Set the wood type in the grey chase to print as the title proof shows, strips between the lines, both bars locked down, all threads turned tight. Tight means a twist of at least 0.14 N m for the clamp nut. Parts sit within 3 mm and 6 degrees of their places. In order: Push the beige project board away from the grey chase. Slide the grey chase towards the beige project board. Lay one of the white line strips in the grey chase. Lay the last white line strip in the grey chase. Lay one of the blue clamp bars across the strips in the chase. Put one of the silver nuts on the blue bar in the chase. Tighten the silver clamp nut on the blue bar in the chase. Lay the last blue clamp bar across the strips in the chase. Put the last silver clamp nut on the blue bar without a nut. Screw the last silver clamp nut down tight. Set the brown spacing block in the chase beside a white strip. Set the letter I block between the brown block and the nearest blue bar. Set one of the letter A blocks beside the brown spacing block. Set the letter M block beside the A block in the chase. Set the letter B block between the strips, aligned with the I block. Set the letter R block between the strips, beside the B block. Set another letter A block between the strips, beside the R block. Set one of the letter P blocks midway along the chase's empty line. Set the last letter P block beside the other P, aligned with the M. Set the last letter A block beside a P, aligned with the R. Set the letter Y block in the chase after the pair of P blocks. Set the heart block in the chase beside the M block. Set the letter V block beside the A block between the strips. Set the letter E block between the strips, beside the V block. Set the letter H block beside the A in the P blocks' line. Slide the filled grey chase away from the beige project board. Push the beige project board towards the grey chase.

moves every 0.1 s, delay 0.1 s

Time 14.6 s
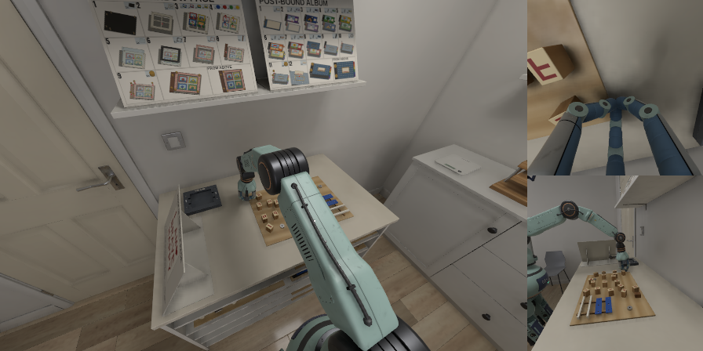C541 R482675410495599509410491543000t500495644i506505648m494505648e516568337

Rt500523484i467480467m533479467
R501501500
R498497501i467481469m532480469
R496493501t500497504i499499501m500498501
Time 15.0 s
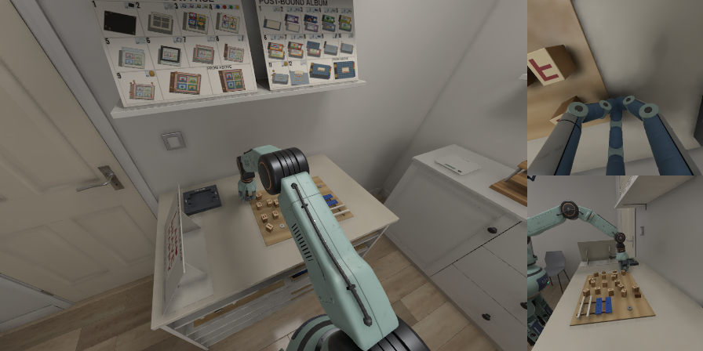C541 R483675410495599509410492543000t500496643i505504646m495504646e516568337

R497490501
R497487500t500499503m501498500
R496485500501500501500t500501499i493496496m507495496
R497491500t500514492i478487485m521487485
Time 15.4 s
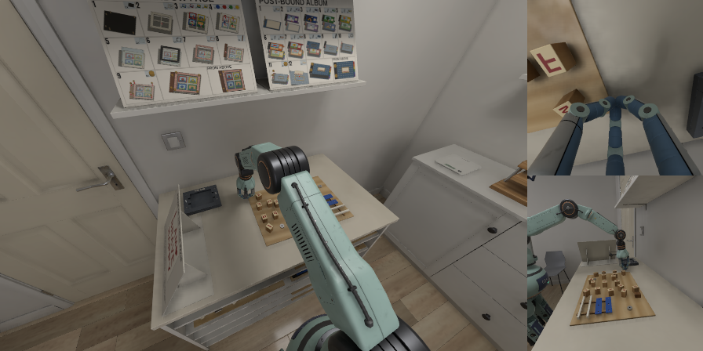C541 R481670410495599509410492543000t500493647i507504649m493505648e516566336

R499497500t500523484i468481472m532481472
Rt500527481i465479466m535479466
R498496500t500521485i470483473m530483473
R495484500501500501500t500514491i477487482m523487482
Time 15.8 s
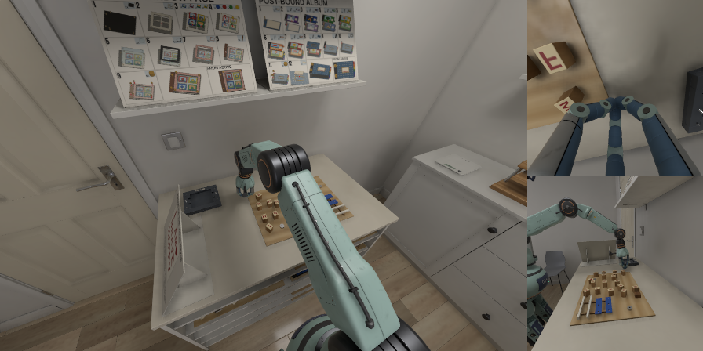C541 R480668410494599510410491543000t500495645i505503647m495503647e516565335

R485476500502500502500t500508495i485492490m515492490
R466476500503500503500t500501499i493497496m506497496
R449481501503500504500t500500499i495498497m504498497
R442491501504500504500t500500499i495498497
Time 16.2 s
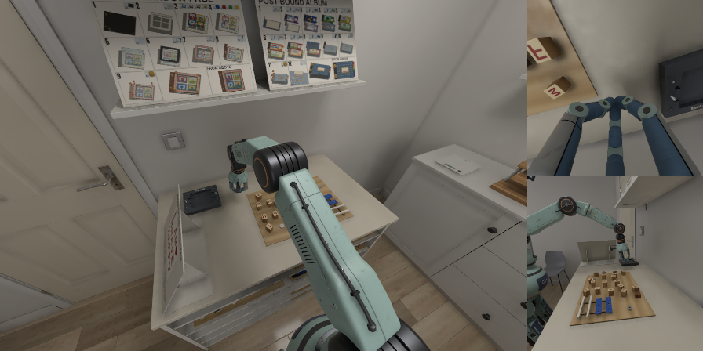C541 R469659411491599513411486542000t500493646i506503648m494504648e514562333

R440498501505500504500
R440501501505499504500
R443503501504499504500i495498497
R452506501503500504500t500502499
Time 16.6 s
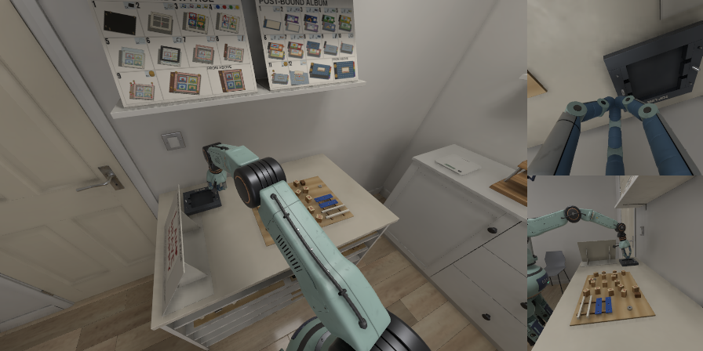C541 R443657411486597519411479541000t500492645i506503648m494504647e502572331

R465509501503500503500
R482508501
R492506500
R498503501
